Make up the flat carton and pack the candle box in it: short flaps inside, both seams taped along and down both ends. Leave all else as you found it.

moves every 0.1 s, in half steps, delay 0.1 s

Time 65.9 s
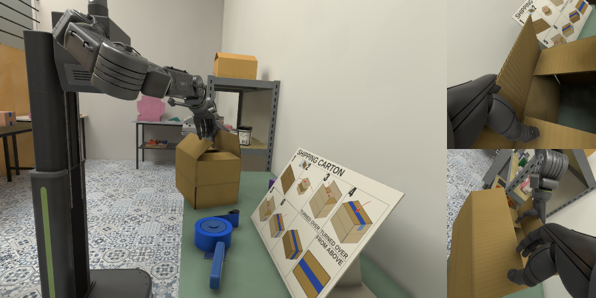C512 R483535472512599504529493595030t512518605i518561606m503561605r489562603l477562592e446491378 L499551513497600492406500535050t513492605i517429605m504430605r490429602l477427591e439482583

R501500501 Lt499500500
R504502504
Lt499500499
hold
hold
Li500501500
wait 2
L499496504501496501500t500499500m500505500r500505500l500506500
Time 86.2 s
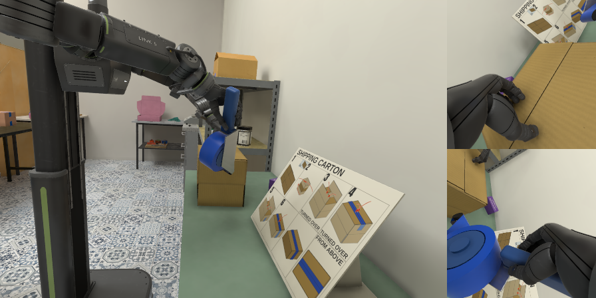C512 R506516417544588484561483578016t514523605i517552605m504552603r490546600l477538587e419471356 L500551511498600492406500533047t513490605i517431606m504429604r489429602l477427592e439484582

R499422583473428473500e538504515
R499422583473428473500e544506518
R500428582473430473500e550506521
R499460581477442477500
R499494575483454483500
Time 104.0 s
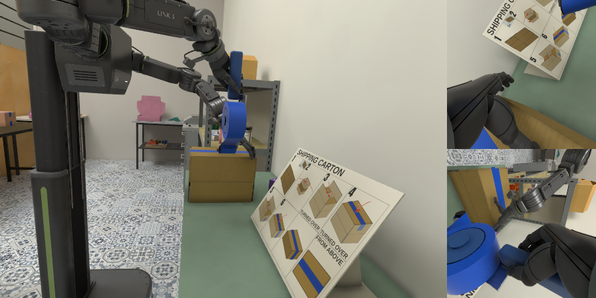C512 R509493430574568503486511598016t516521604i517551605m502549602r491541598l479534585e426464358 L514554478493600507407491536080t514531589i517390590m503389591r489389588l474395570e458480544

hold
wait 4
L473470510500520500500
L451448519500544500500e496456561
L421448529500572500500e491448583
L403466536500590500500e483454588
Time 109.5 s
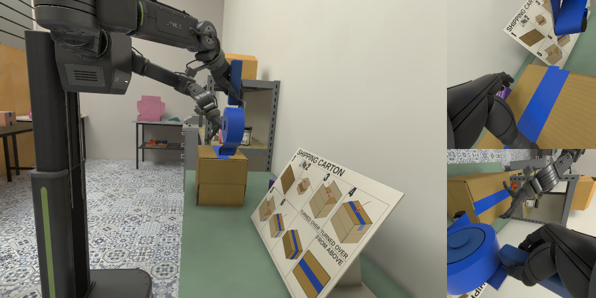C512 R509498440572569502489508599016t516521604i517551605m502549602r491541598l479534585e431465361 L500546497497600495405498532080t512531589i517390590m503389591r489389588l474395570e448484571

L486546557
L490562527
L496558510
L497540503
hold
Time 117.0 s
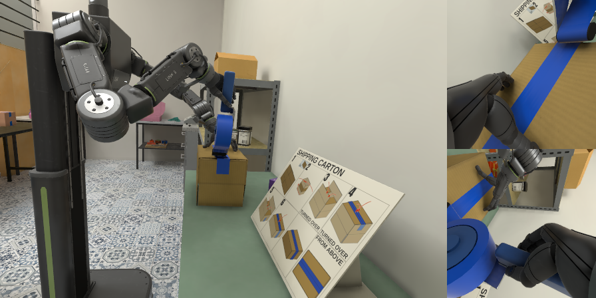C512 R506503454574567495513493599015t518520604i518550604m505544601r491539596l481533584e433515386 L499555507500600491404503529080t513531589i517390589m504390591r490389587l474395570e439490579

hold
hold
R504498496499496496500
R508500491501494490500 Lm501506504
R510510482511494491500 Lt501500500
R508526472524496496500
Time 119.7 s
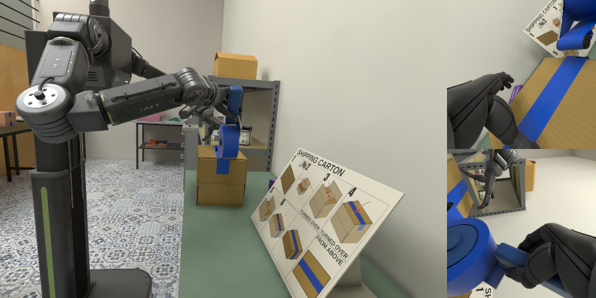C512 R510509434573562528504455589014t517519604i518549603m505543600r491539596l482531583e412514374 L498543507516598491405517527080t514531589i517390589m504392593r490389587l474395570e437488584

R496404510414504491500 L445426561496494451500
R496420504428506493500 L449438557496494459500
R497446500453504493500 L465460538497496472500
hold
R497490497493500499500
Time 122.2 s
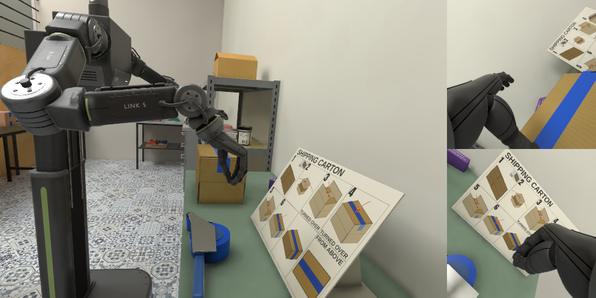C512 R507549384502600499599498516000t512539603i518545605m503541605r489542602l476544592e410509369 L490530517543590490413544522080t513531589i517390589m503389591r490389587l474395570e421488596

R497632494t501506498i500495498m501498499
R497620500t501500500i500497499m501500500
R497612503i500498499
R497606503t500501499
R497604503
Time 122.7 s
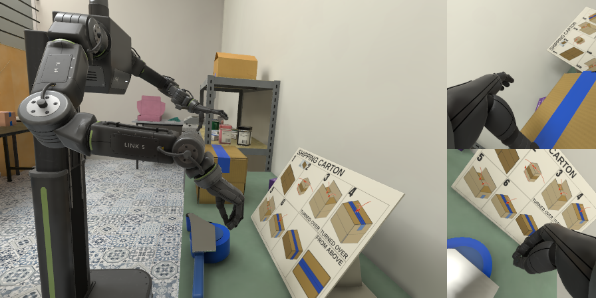C512 R507574382500600501599500512000t513538604i518546606m503541605r489542602l476544592e410517377 L490530517543590490413544522080t513531589i517390589m503389591r490389587l474395570e421488596

R497602503
R497598503
R499588501
R499574501
R497548500
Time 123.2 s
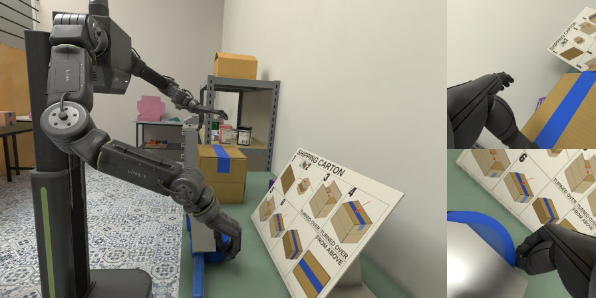C512 R507594383500600501599500512000t513538603i518546605m503541605r489542602l476544592e415522385 L490530517543590490413544522080t513531589i517390589m503389591r490389587l474395570e421488596

hold
hold
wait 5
R497498503
hold
hold
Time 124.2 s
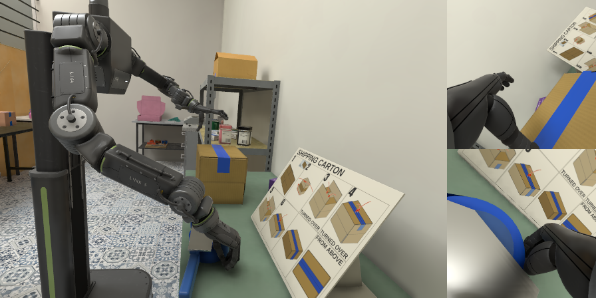C512 R507599383500600500599500512000t513538603i518546605m503541605r489542602l476544592e417523387 L490530517543590490413544522080t513531589i517390589m503389591r490389587l474395570e421488596

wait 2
Rt500494501i500504501m500506501r500507501l499507501
Rt500480502i501515501m500517501r500516501l498517502
Rt500471501i500522501m500526502r499526501l500525500
Rt500472500i499518500m500523500r501519500l501519500
Rt500479498i499513499m500515499r501511499l501512499
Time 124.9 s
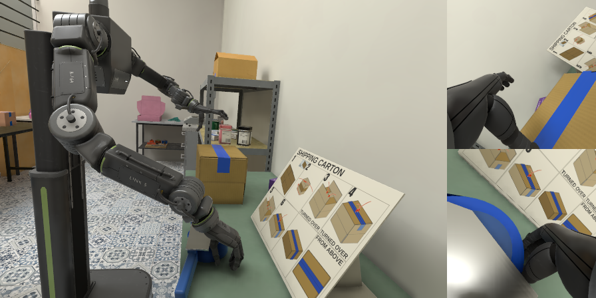C512 R507599383500600500599500512030t512518605i519562607m503560607r489561604l475563593e417523387 L490530517543590490413544522080t513531589i517390589m503389591r490389587l474395570e421488596

Rr501507499l501507499
Rt500493499l501504499
Rt500499500
Rt500502501
R497488500t501504501
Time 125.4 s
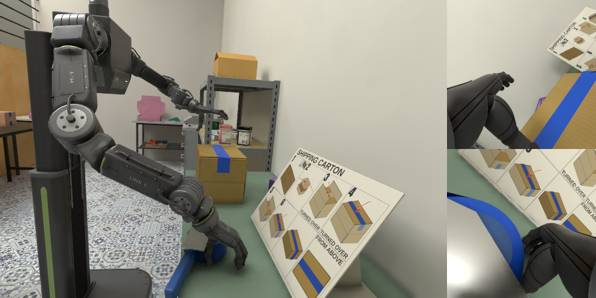C512 R507599383500600500599500512055t512503604i518570606m503571605r490571603l477573592e417523387 L490530517543590490413544522080t513531589i517390589m503389591r490389587l474395570e421488596

R497446500t501504501
R497398500
R497360503500506500500t500502500e459478454
R493344507500512500500e460476455
R487342518500522500500e463484469
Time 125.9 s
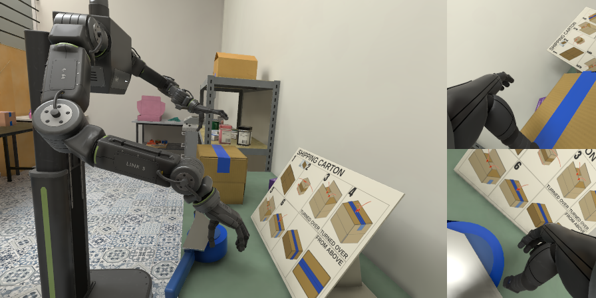C512 R507584383501600500599499511051t513507605i518570606m503571605r490571603l477573592e413521382 L490531517543590490413544522080t513531589i517390589m503389591r490389587l474395570e421488596

R482352533500530500500
R478386565501522496500
R475424599501508490500
R472460630503492486500
R471484649503482483500
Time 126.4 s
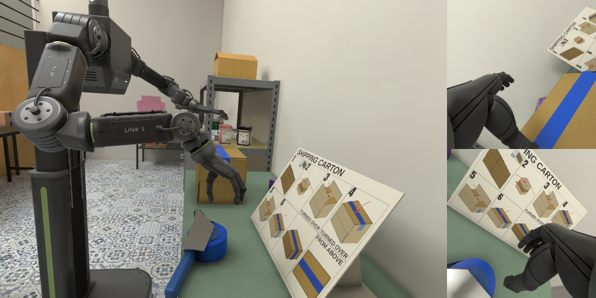C512 R504560394504600500600496499050t513508604i518570606m503571605r490571603l477573592e406520379 L490530517543590490413544522080t513531589i517390589m503389591r490389587l474395570e421488596

R471494657504474482500
R470498661504472482500
R471500663504470482500
R471500663503470480500
R473500661503470480500
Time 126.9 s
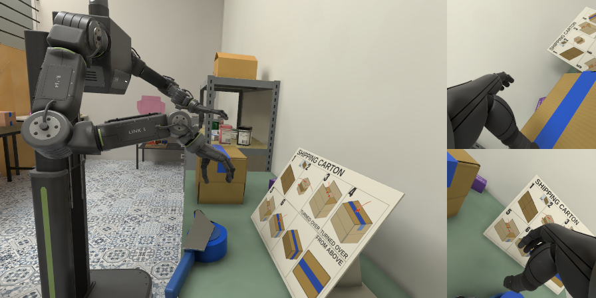C512 R499559425516599503598484516050t513508604i518570606m503571605r490571603l477573592e401528389 L490530517543590490413544522080t513531589i517390589m503389591r490389587l474395570e421488596

R472500653504472482500
R479500612504480487500
hold
hold
R497498506501498499500
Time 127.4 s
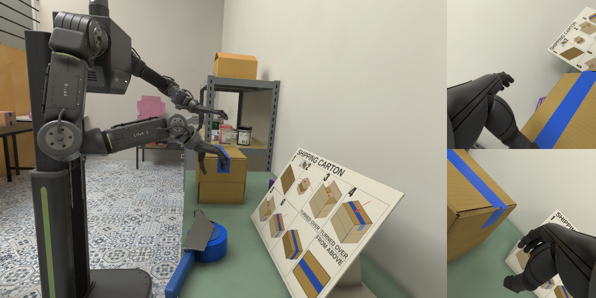C512 R495559449524597507592475529050t513508604i518570606m503571605r490571603l477573592e399534400 L490530517543590490413544522080t513531589i517390589m503389591r490389587l474395570e421488596

hold
hold
R487496453499504504500
R474494407497508511500
R464490369496510516500
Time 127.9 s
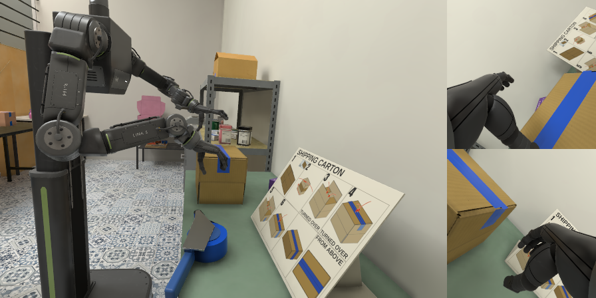C512 R494559446524597507593475529050t513508604i518570606m503571605r490571603l477573592e399533399 L490531517543590489413544522080t513531589i517390589m503389591r490389587l474395570e421488596

R461488355496512518500
R461488352496512518500
R461488352496512518500
R463488353496512518500
R463486353494512520500
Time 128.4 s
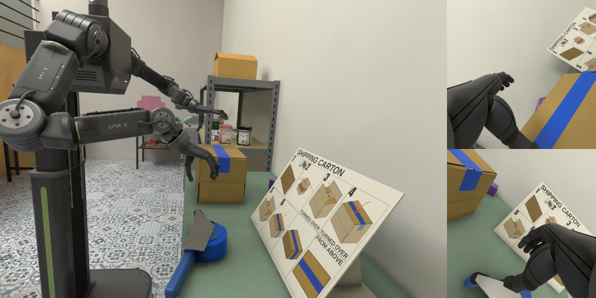C512 R487557418512599504597487522050t513508604i518570606m503571605r490571603l477573592e392522381 L490530517543590490413544522080t513531589i517390589m503389591r490389587l474395570e421488596

R463486353494512520500
R464486360494512517500
R471490398496510513500
R484494442
hold
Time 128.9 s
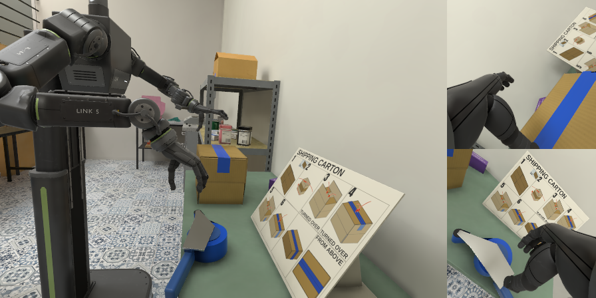C512 R480555392501600501599499515050t513508604i518570606m503571605r490571603l477573592e385507367 L490530517543590490413544522080t513531589i517390589m503389591r490389587l474395570e421488596

R497498494
hold
hold
R480514500508520497500t500501500m500499500r500496500l500496500
R465530502518542493500t500511499i499495499m500497499
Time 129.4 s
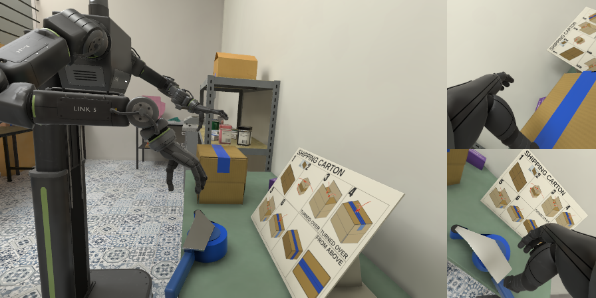C512 R479555390500600500599500514050t513508604i518570606m503571605r490571603l477573592e384506367 L490530517543590490413544522080t513531589i517390589m503389591r490389587l474395570e421488596

R452542503527560490500t500502500i500498500m500498500r500498500l500499500
R448544505530568487500t500507500i500497500m500497500r500498500l500499500
R445546505531570489500t501519497i500490499m500493499
R445548505530570490500t500499500i500499500m500498500
R445548505530570490500
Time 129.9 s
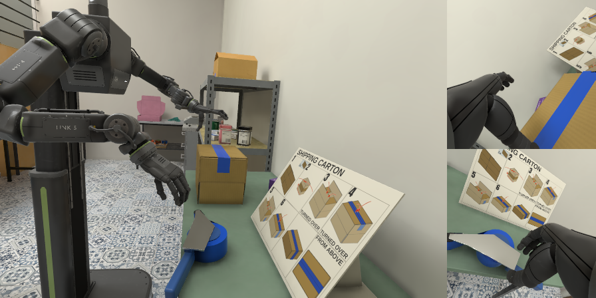C512 R471563391511598517596494472030t513522604i518563605m503565605r490567603l477569592e370517382 L489530517543590490413544522080t513531589i517390589m503389591r490389587l474395570e421488596

R445550505530570490500
R443550506530572490500e447530625
R446546506528568489500m500501500e454514598
R460534506520548491500e468504561
Re483500531
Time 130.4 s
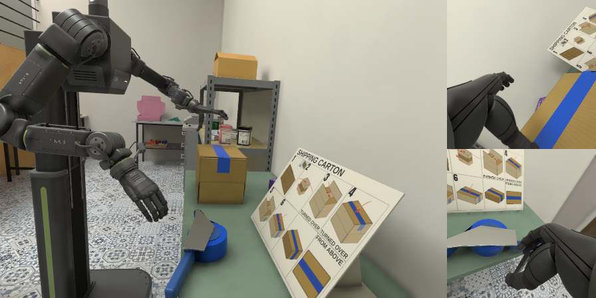C512 R461573392528592527572499430042t513512604i518567605m503566605r490567603l477569592e358526406 L490531517543590490413544522080t513531589i517390589m503389591r490389587l474395570e421488596

R492506500504510499500
hold
R499500499
hold
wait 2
R497488500e500490500 L497488500e503486500
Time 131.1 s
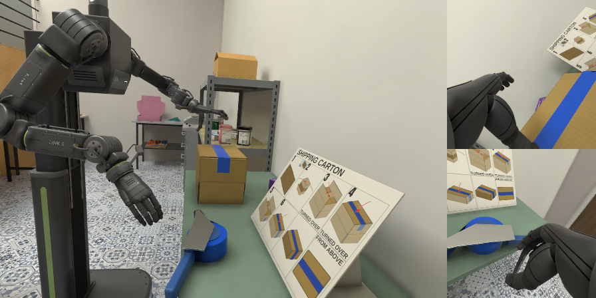C512 R459574392532591528566500425042t513512604i518567605m503567605r490567603l477569592e356526410 L490531517543590490413544522080t513531589i517390589m503389591r490389587l474395570e421488596

R499472499e500474500 L499472499e503468500
R499454499e499456499 L499452499e503452500
R497440500e499446499 L497440500e501442501
R497434500e499442499 L497434500e501440501
R497438500e499442499 L497438500e500442500
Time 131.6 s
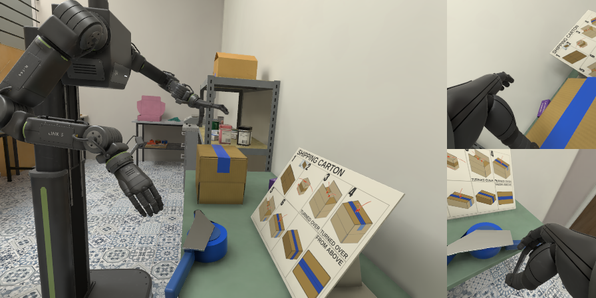C512 R459567392532591528566500425042t513512604i518567605m503567605r490567603l477569592e356520410 L490523517543590490413544522080t513531589i517390589m503389591r490389587l474395570e422482596

R499452501e501444501 L497452500e500448497
L497472500
hold
R499496499
hold
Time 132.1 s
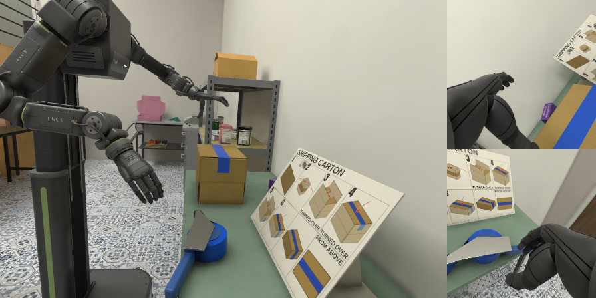C512 R459560393532591528566500425042t513512604i518567605m503567605r490567603l477569592e356511410 L490516517543590490413544522080t513531589i517390589m503389591r490389587l474395570e422473596

hold
hold
hold
B497495505
B492487514
B486478523
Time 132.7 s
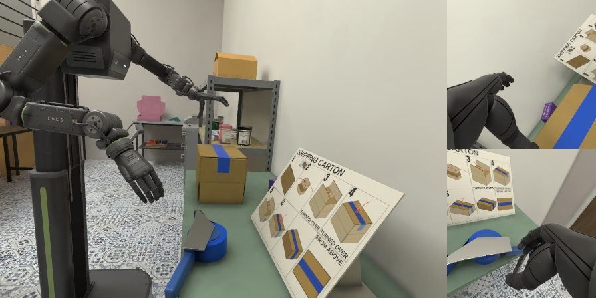C512 R460560393531591528567500426042t513512604i518567605m503567605r490567603l477569592e356511409 L489516518543590490413544521080t513531589i517390589m503389591r490389587l474395570e421473596

B481471532
B477463540
L496496493 B473456547
B470450552
B467445557
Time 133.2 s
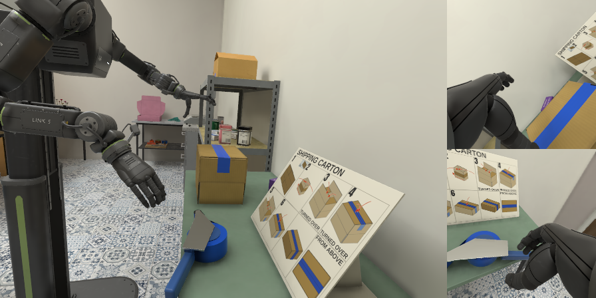C512 R462560385527591532577500436042t513512604i518567605m503567605r490567603l477569592e357511390 L473516513544590496411544509080t513531589i517390589m503389591r490389587l474395570e398473583

B466442562
B465440564
B465439564
B465439564
B466441562
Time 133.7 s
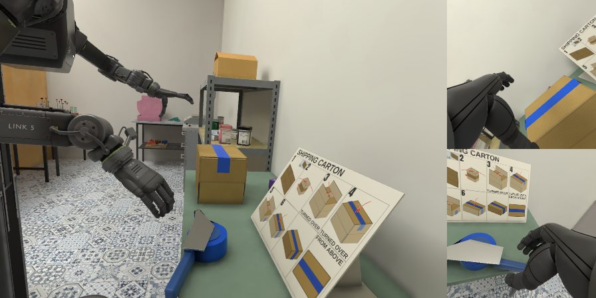C512 R468560374519591538589500455042t513512604i518567605m503567605r490567603l477569592e365511356 L451516501544590506411544489080t513531589i517390589m503389591r490389587l474395570e362473553

B467445559
B469449554
B473455548
B477461541
B481469533
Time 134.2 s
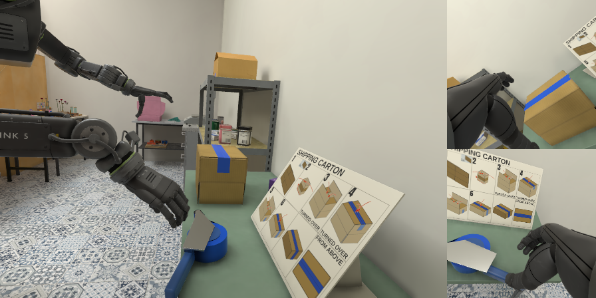C512 R476560365511591541596500473042t513512604i518567605m503567605r490567603l477569592e379511326 L433515486542590515415544471080t513531589i517390589m503389591r490389587l474395570e335473519

B485477525
B491486515
B496494506
hold
hold
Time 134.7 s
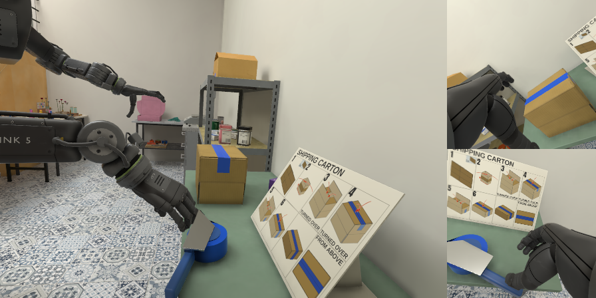C512 R479560363509591542598500480042t513512604i518567605m503567605r490567603l477569592e385511316 L429516481540590517417544466080t513531589i517390589m503389591r490389587l474395570e327473504

hold
hold
hold
hold
hold
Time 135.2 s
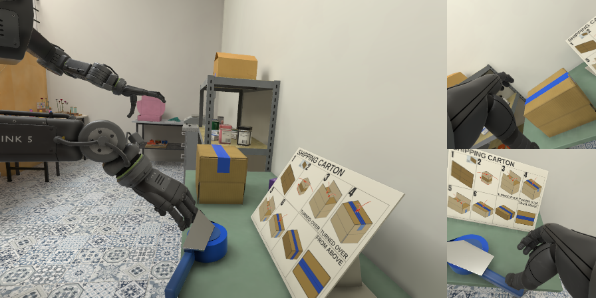C512 R479560363509591541598500480042t513512604i518567605m503567605r490567603l477569592e385511316 L429516482540590517417544466080t513531589i517390589m503389591r490389587l474395570e327473504

hold
R501538496e515496487
R503578492e531496480
R506612486e537504489
R504616484500502500500e533514507
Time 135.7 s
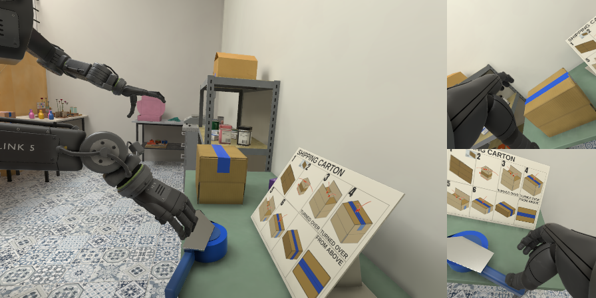C512 R480567363509591541598500480042t513512604i518567605m503567605r490567603l477569592e387511315 L429516482541590517417544466080t513531589i517390589m503389591r490389587l474395570e327473504

R503586489
R500548494
hold
hold
hold
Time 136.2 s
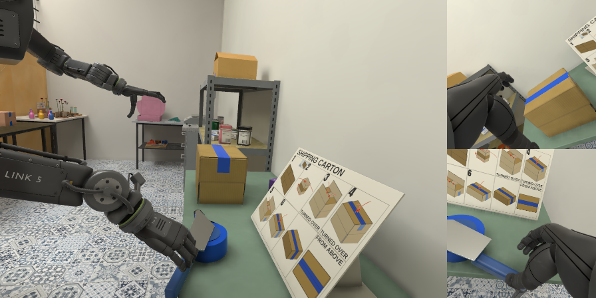C512 R480580361509591541598500479042t513512604i518567605m503567605r490567603l477569592e392513316 L429516482540590517417544466080t513531589i517390589m503389591r490389587l474395570e327473504

hold
hold
R499524499
R500548500500498500500
R500564500
R500564500
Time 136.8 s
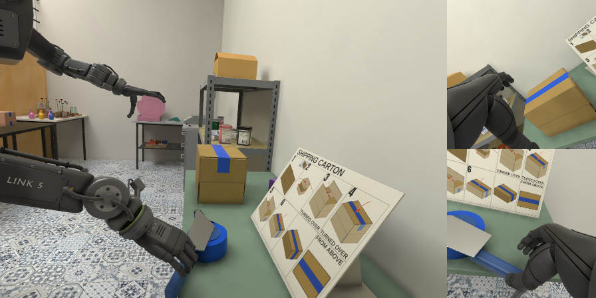C512 R480585362509591541598500479042t513512604i518567605m503567605r490567603l477569592e392513317 L429516482540590517417544466080t513531589i517390589m503389591r490389587l474395570e327473504

R501558499
R499550499
R499534499
hold
hold
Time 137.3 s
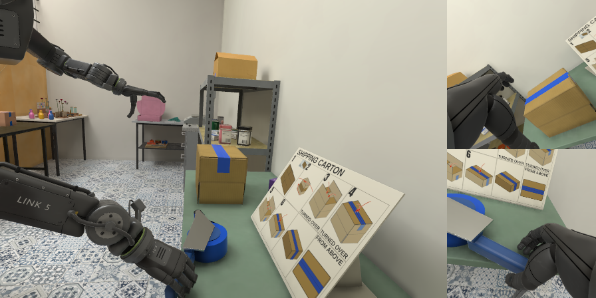C512 R481595362508591541598500480042t513512604i518567605m503567605r490567603l477569592e396516321 L429516482540590517417544466080t513531589i517390589m503389591r490389587l474395570e327473504

hold
hold
R500504500
R500510500
hold
hold
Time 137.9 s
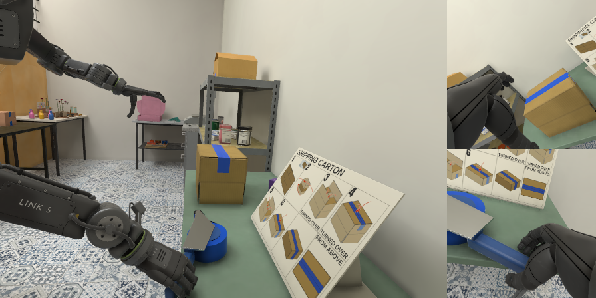C512 R481596362508591541598500480042t513512604i518567605m503567605r490567603l477569592e396517322 L429516482540590517417544466080t513531589i517390589m503389591r490389587l474395570e327473504

hold
hold
Rt501506500i500494500m500494500
Rt501516501i501494501m499494502
Rt502519499i501487498m500488497
Rt502520498i500487497m500487496
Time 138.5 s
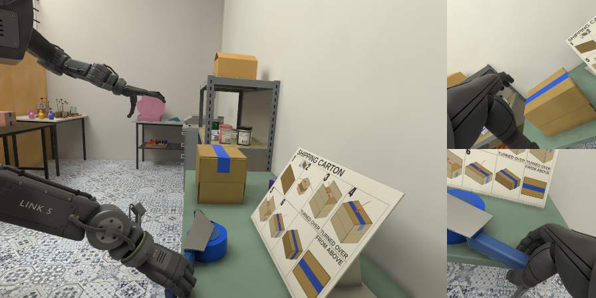C512 R481597362508591541598500480029t513520605i518562606m503562606r490567603l477569592e396517322 L429516482540590517417544466080t513531589i517390589m503389591r490389587l474395570e327473504

Rt503519496i500487497m501488495
Rt503523493i499487496m501488495
Rt502525492m501488495
Rt501525492
Rt500526491
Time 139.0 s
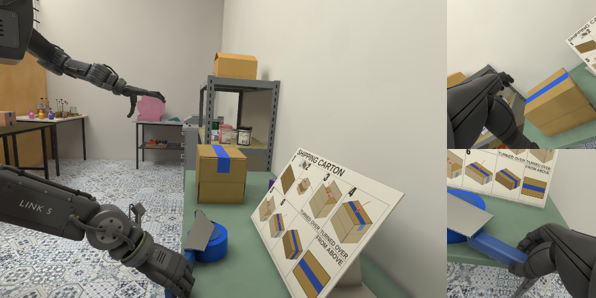C512 R481597362508591541598500480017t514527606i519556605m504556604r490567603l477569592e397517322 L429516482540590517417544466080t513531589i517390589m503389591r490389587l474395570e327473504

Rt499526491
Ri499487496
hold
hold
R501484499500500497500
